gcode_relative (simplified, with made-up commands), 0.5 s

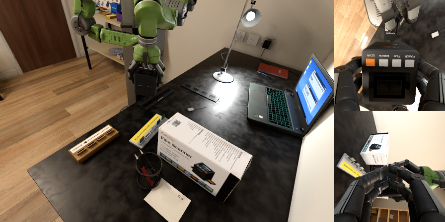R 382 21 948, 97 21 -11, 11 1 99, 0, tips 18 -7 146, 18 6 146, -18 7 146, -18 -7 146. L 468 -15 948, -11 -1 -99, 23 97 -4, 79, tips 18 48 146, 18 -47 146, -18 -47 146, -18 48 146. Base. Camera 1058 -51 1303, -73 17 -66, 15 99 8

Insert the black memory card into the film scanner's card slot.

T1 G91 G1 X6.9 Y-0.9 Z0.6 A0.4 B0.9 C-0.3 S0.0
T2 G91 G1 X0.0 Y0.0 Z0.0 A0.0 B0.0 C0.0 S63.8
